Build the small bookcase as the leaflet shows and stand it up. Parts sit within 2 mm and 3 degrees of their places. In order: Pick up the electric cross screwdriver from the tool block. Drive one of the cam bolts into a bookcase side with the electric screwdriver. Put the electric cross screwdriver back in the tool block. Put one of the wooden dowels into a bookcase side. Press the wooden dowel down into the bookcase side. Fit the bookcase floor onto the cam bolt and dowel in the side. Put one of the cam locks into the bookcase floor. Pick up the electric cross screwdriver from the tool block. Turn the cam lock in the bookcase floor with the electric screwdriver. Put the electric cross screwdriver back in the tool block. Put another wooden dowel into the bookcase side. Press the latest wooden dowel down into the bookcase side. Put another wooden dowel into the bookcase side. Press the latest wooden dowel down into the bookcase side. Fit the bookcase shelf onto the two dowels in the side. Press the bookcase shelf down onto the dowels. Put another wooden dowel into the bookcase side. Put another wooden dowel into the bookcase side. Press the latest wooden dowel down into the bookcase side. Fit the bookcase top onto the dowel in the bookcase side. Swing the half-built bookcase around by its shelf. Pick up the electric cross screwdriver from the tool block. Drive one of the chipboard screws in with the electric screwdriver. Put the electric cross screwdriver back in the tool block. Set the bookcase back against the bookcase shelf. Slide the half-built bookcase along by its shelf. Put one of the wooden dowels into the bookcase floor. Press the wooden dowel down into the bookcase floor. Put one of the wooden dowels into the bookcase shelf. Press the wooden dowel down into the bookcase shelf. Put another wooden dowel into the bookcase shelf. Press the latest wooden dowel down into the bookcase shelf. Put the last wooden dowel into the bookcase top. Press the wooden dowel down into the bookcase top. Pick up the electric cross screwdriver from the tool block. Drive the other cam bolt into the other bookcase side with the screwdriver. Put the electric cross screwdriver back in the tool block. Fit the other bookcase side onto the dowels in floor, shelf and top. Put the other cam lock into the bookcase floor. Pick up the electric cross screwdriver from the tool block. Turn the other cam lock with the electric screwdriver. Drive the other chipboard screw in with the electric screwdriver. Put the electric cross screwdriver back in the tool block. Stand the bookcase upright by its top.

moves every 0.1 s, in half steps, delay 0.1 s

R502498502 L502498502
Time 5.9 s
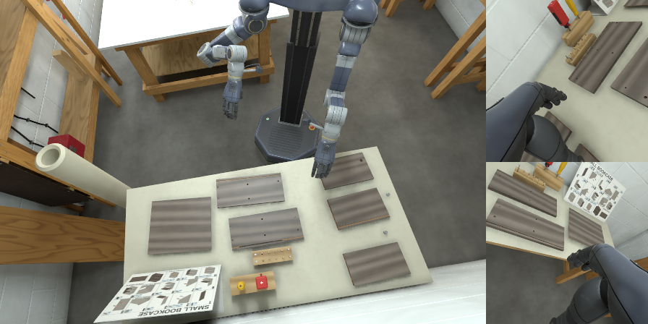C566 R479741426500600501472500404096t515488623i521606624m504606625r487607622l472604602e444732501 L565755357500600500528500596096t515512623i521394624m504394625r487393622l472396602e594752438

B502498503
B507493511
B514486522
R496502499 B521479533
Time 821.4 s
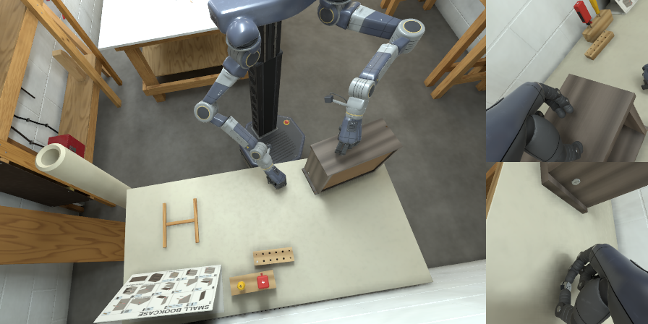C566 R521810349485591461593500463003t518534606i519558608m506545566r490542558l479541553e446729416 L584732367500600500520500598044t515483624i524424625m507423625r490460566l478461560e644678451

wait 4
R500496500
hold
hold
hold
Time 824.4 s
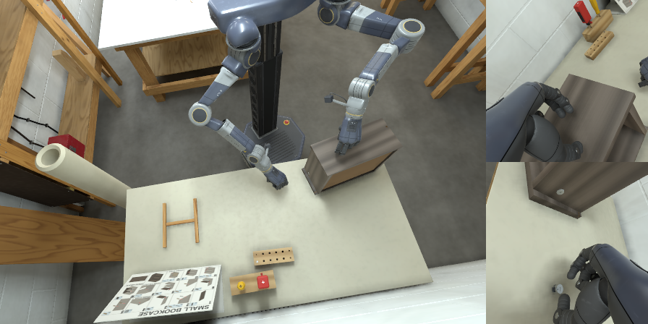C566 R522805350490596476593500464013t517527607i518567608m506544574r490540566l479539560e443714401 L584732367500600500520500598044t515483624i524424625m507423625r490460566l478461560e644678451

R500514500
R500514502
R500512502
R500510502
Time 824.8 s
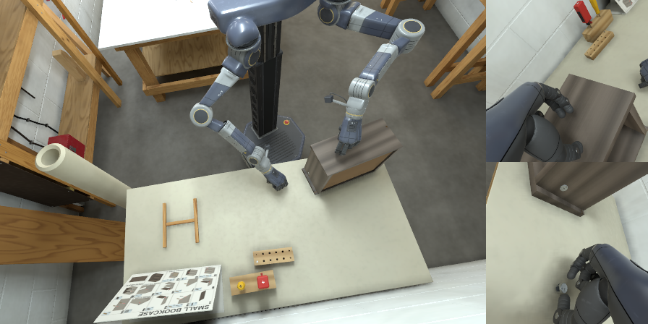C566 R522808350490596476593500464013t517527607i518567608m506544574r490540566l479539560e445715401 L584732367500600500520500598044t515483624i524424625m507423625r490460566l478461560e644678451

hold
R501502504
R500500502
hold
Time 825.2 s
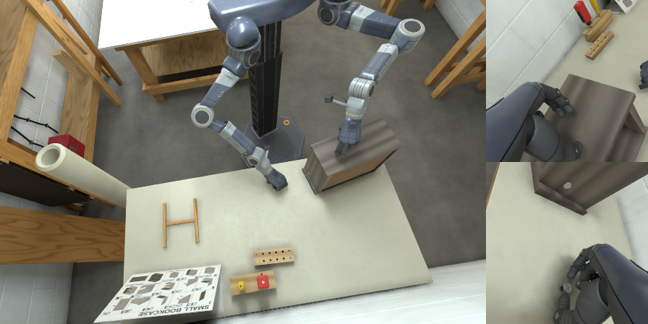C566 R522810350490596476593500464013t517527607i518567608m506544574r490540566l479539560e445716401 L584732367500600500520500598044t515483624i524424625m507423625r490460566l478461560e644678451

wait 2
Rt500505500i500495500
hold
Ri500494500
Ri501494500
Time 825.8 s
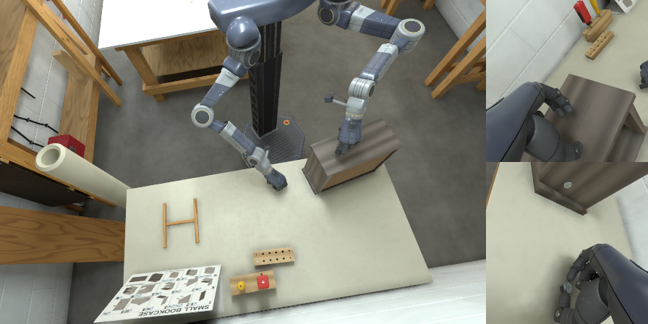C566 R522810350490596475593500464007t517531607i518563608m506544574r490540566l479539560e445716401 L584732367500600500520500598044t515483624i524424625m507423625r490460566l478461560e644678451

Ri501494500
Rt501502500i501494500
Rt501500499i500499499
Rt501503498i501497497m500500498r500500498l500501498
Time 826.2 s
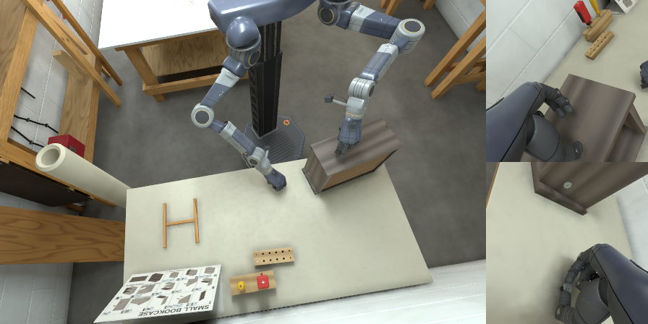C566 R522809350490596475593500464004t517532607i519557609m506544574r490540566l479539560e445716401 L584732367500600500520500598044t515483624i524424625m507423625r490460566l478461560e644678451

Rt501506497i501495496m500500497r500500497l501500497
Rt500506497m500500497l501501497
Rt500506497i501492496m500500497r500500497l501501497
Rm500500497r500500497
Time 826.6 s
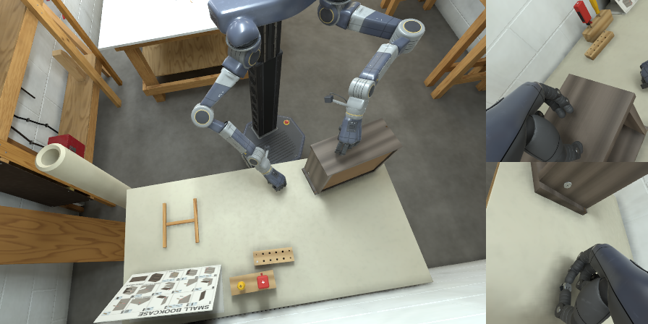C566 R522810350490596475593500464003t518533606i519558608m507544571r490540563l479539557e445716401 L584732367500600500520500598044t515483624i524424625m507423625r490460566l478461560e644678451

Rm500500497l500500498
Rm500500497r500500497l500500498
hold
R500496502502502498500m500500497r500501497l500501498
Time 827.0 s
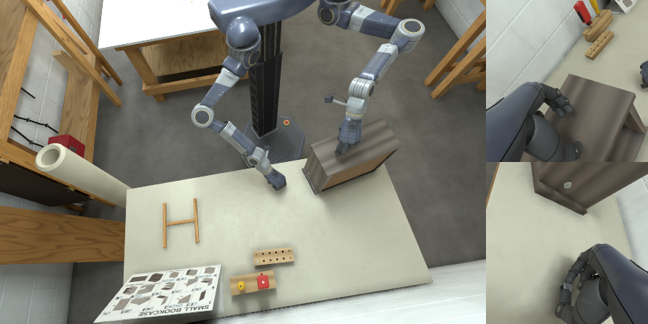C566 R522810350490596475593500464002t518534606i518558608m507544567r491540559l479540554e445716401 L584732367500600500520500598044t515483624i524424625m507423625r490460566l478461560e644678451

R500492502
R500488502m500500497r499501498l500501498
R500484502
R500478502
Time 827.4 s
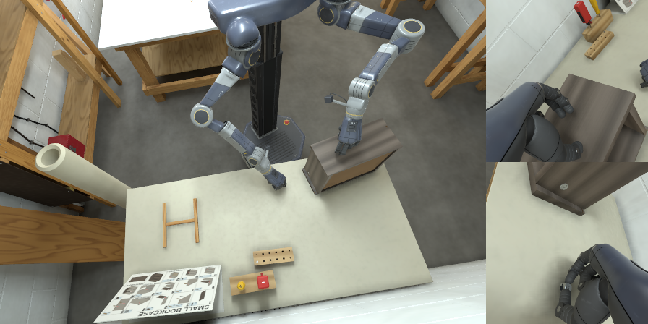C566 R522807350491597476593499463002t518534606i518558608m507544564r490541557l478541552e444714400 L584732367500600500520500598044t515483624i524424625m507423625r490460566l478461560e644678451

R498474502m500501499r500501499
R500472502
R500472502
R501478504
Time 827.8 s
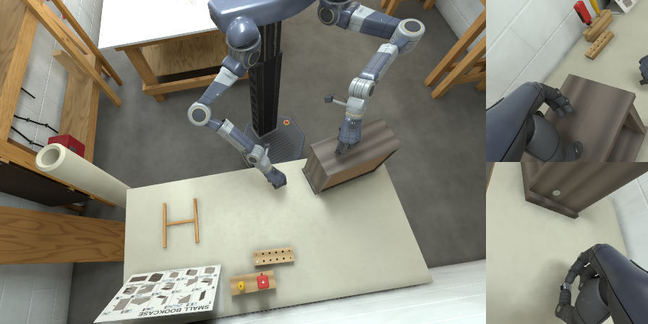C566 R522802349491597476593499463003t518534606i518558608m507545563r490542556l478541551e442711400 L584732367500600500520500598044t515483624i524424625m507423625r490460566l478461560e644678451

R501488504
hold
hold
hold
R509492505505506495500
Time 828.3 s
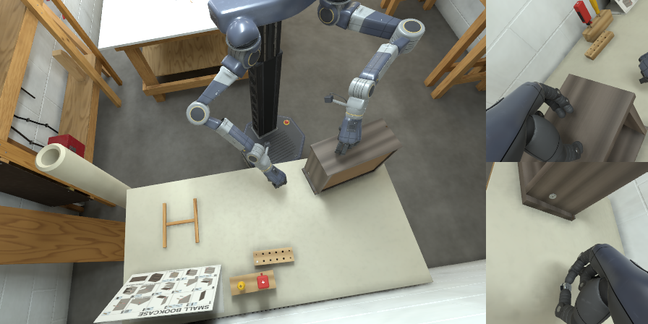C566 R522800350491597476593499463003t518534606i518558608m507545563r490542556l478541551e442710400 L584732367500600500520500598044t515483624i524424625m507423625r490460566l478461560e644678451

R517484508513514488500
R526478511516520484500
R530474512518522481500
R530472512519522479500e501498496
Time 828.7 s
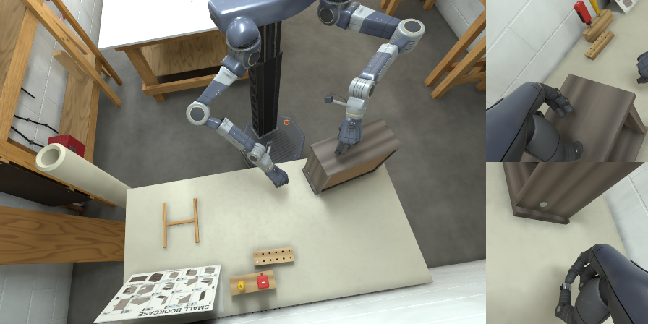C566 R526797351498599486588495452003t518534606i518558608m507545563r490542556l478541551e442712401 L584732367500600500520500598044t515483624i524424625m507423625r490460566l478461560e644678451

R528472510521522479500e503492492
R530472510523520479500e503496494
R530470510523520477500e501498496
R530470510521520477500e501496496
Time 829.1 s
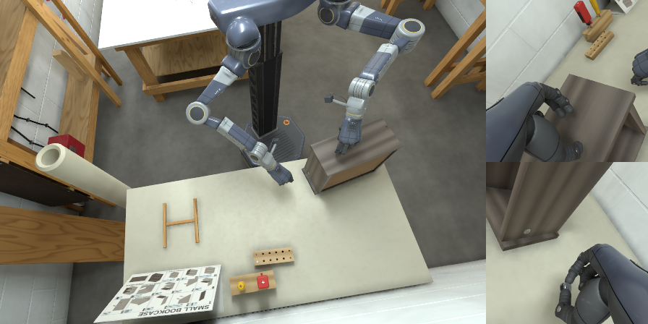C566 R533791354513599502578491438003t518534606i518558608m507545563r490542556l478541551e442711400 L584732367500600500520500598044t515483624i524424625m507423625r490460566l478461560e644678451

R528470510521518477500e501496496
R528468510523516477500
R525466509523516477500
R527464508523516477500
